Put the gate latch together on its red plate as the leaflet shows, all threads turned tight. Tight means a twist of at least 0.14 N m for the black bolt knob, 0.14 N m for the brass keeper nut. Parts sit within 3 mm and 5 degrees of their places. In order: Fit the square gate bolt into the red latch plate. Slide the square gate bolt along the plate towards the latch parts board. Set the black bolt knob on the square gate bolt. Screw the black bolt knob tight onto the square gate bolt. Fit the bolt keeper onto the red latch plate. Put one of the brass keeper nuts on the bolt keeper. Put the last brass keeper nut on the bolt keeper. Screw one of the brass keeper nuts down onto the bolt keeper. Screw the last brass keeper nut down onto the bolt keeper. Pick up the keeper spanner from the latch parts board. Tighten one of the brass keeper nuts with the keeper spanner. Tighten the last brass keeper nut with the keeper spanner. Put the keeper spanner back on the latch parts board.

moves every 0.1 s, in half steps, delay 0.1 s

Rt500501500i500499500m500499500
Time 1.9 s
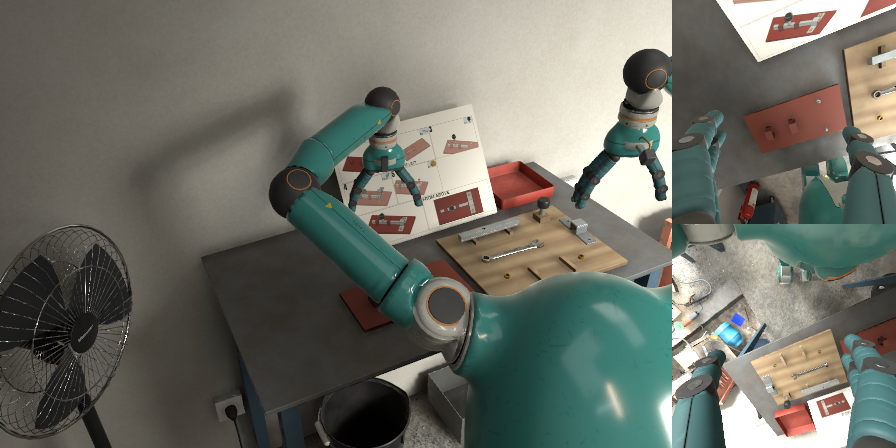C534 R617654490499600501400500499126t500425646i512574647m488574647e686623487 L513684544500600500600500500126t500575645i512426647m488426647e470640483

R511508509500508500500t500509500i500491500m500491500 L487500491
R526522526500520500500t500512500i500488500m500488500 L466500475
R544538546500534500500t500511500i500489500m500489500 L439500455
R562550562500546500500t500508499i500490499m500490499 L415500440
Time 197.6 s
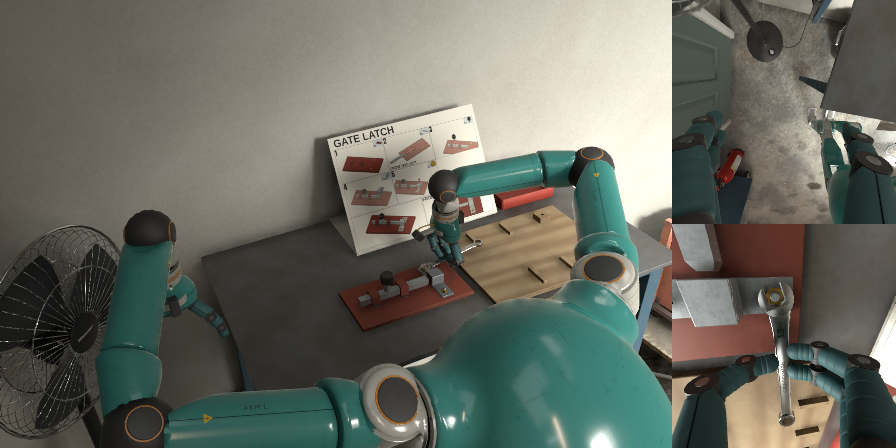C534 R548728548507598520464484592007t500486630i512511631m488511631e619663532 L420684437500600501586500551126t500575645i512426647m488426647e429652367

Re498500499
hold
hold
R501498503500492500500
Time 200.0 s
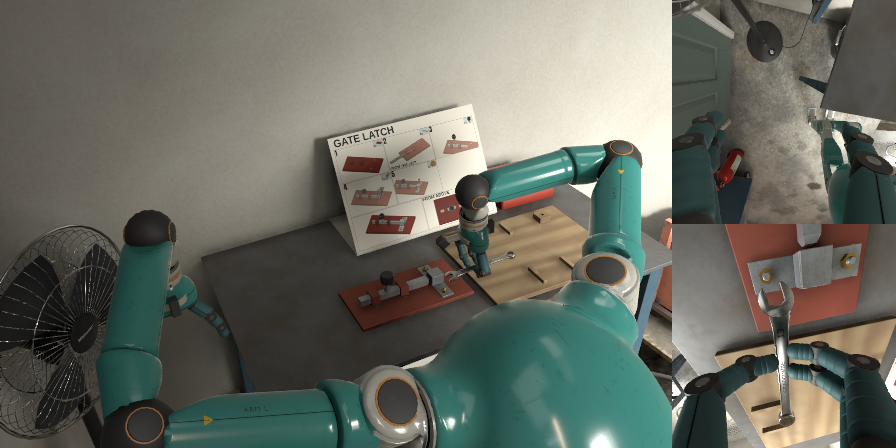C534 R561723529509598519471484594007t500486630i512511631m488511631e630659527 L421684437500600501586500551126t500575645i512426647m488426647e429653367

R500522500
R500512500
hold
hold
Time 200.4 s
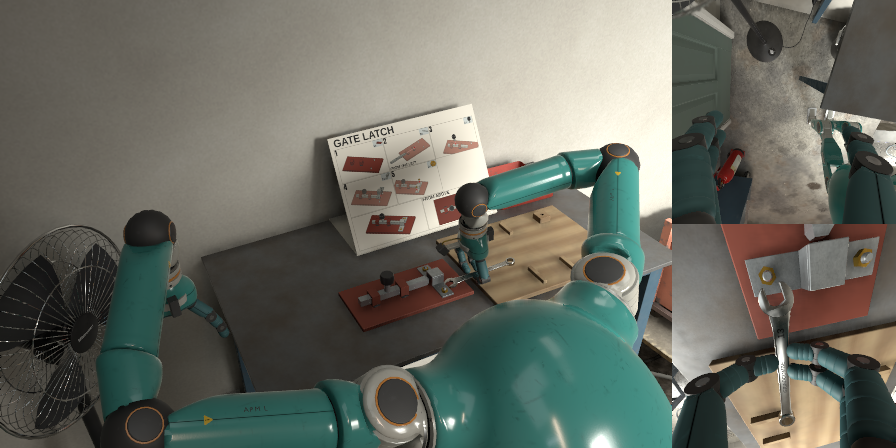C534 R561726529509598519471484595007t500486630i512511631m488511631e629660528 L421684437500600501586500551126t500575645i512426647m488426647e429653367

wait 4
R497498501
hold
hold
hold
R503508499500496500500
R503516499503492499500
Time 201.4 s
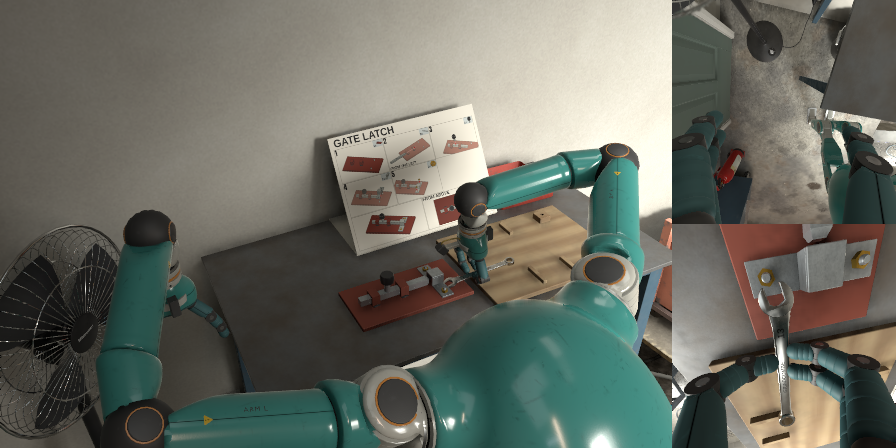C534 R561726529509598519471484594007t500486630i512511631m488511631e629660528 L421684437500600501586500551126t500575645i512426647m488426647e429653367

R500514500
R498508499
R497504498
R495500497
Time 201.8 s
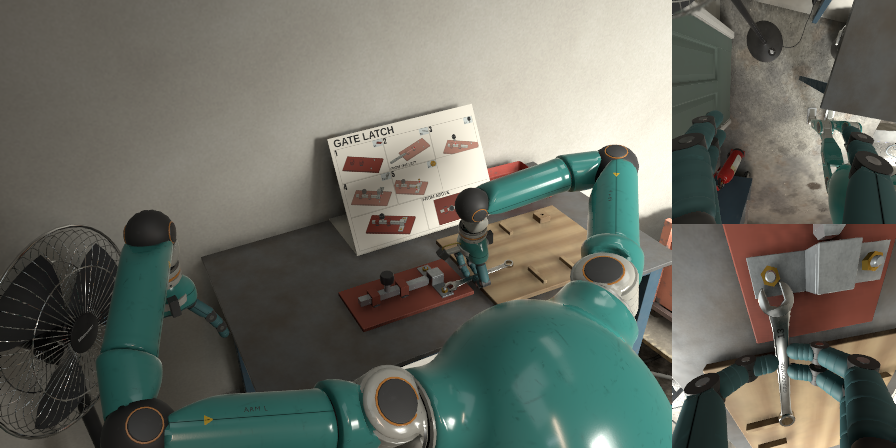C534 R561728529509597521468483593007t500486630i512511631m488511631e629661528 L421684437500600501586500551126t500575645i512426647m488426647e429653367

R495500497
R492500497
R491500496
R493498496
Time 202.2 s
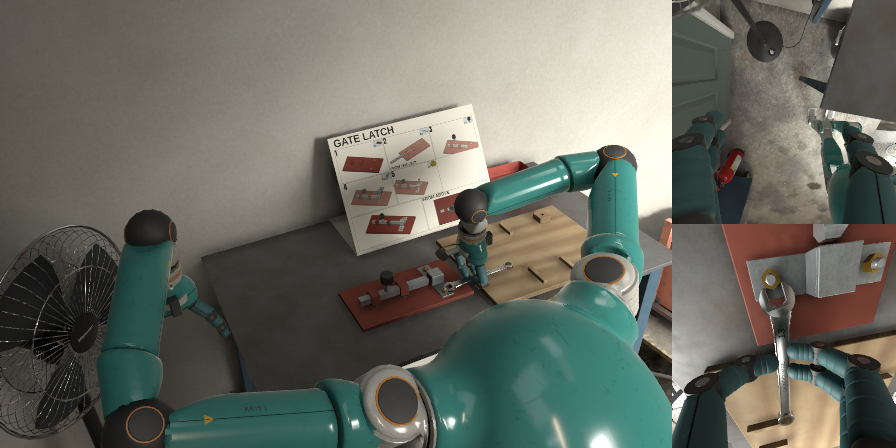C534 R560729528509597521468483593007t500486630i512511631m488511631e627662529 L421684437500600501586500551126t500575645i512426647m488426647e429653367

hold
hold
hold
hold
R497500498
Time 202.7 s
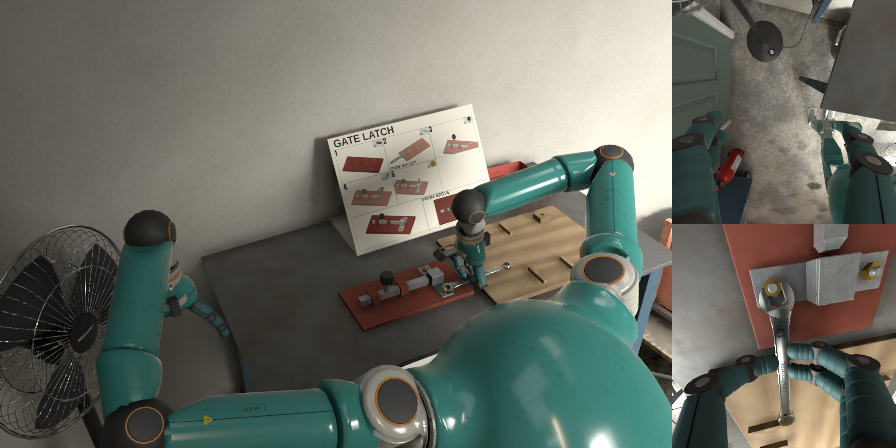C534 R559729528509597521468483593007t500486630i512511631m488511631e627662529 L420684437500600501586500551126t500575645i512426647m488426647e429653367

R493500496
R493500496
R495500497500502500500
R498500492500512500500
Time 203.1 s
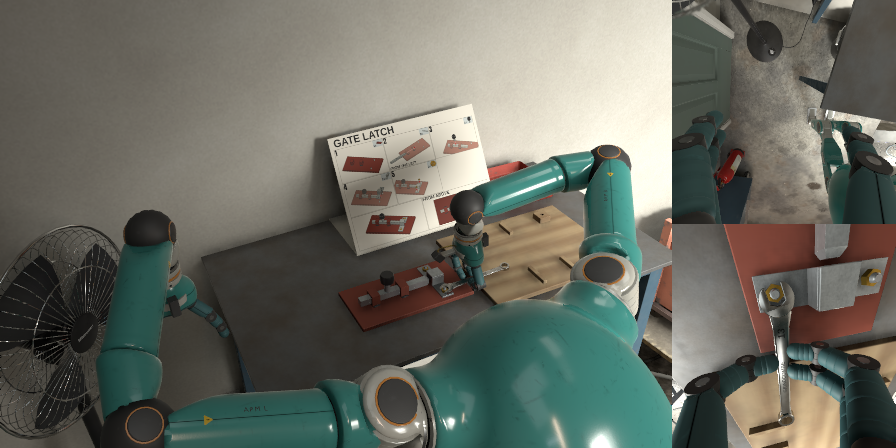C534 R558729527509597521468483593007t500486630i512511631m488511631e626662529 L421684437500600501586500551126t500575645i512426647m488426647e429653367

R503498485500524500500
R502500482500530500500e489492502
R503500481500532500500
R502500479500532500500t500509495m500490493
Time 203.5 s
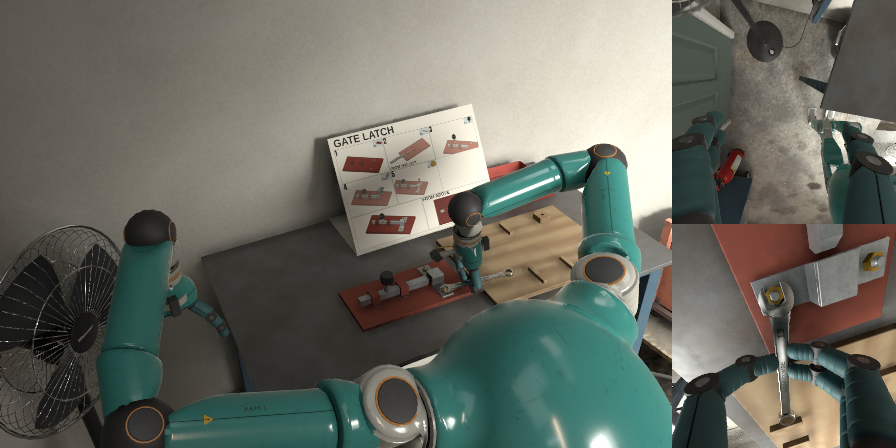C534 R559729524513597519489483598007t500486630i512511631m488511631e623661530 L421683437500600501586500551126t500575645i512426647m488426647e429653367

R499500480500530500500
R499498480500530500500
R499498480498530499500
R497500486498520499500
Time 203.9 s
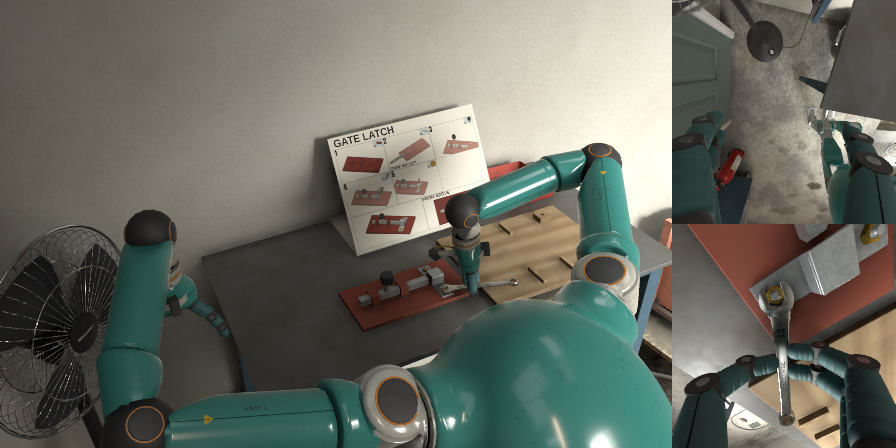C534 R559729520517597515511483598007t500486630i512511631m488511631e621661531 L421684437500600501586500551126t500575645i512426647m488426647e429653367

hold
hold
hold
R501500503500492500500
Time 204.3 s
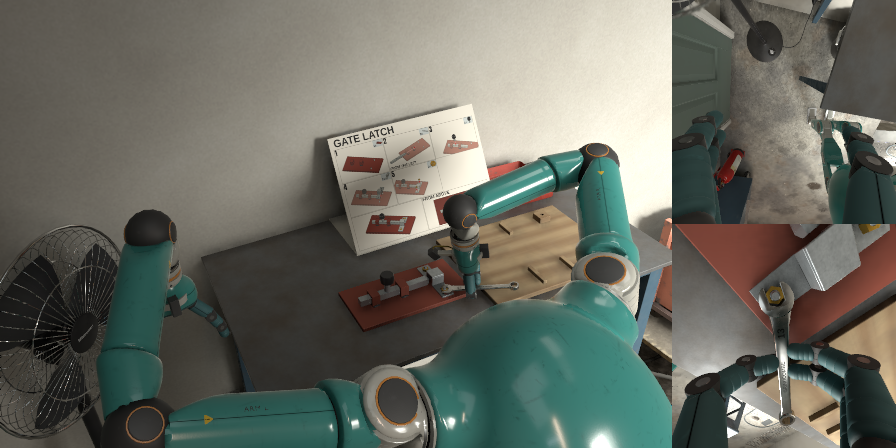C534 R559729520517597514515483597007t500486630i512511631m488511631e620661531 L421684437500600501586500551126t500575645i512426647m488426647e429653367

R503500507500484500500
R504500505500488500500
R505500503
R511500502
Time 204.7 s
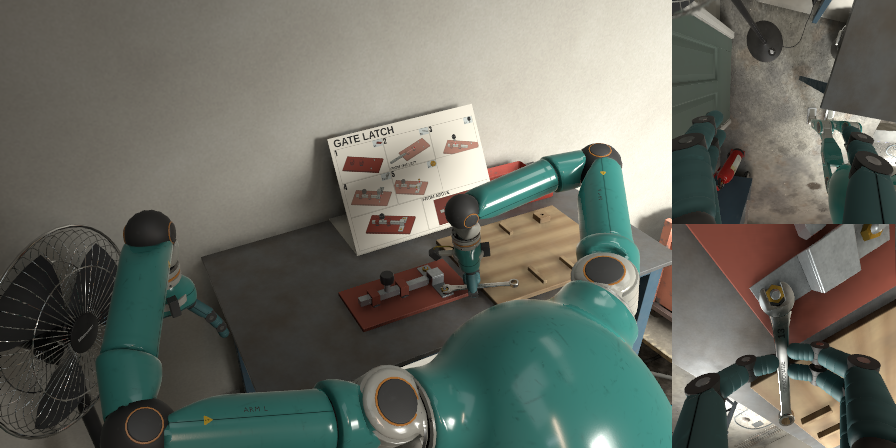C534 R559729521516597516508483598007t500486630i512511631m488511631e622661530 L420684437500600501586500551126t500575645i512426647m488426647e429653367

R515500503
R518498502
R515494503
R509484501
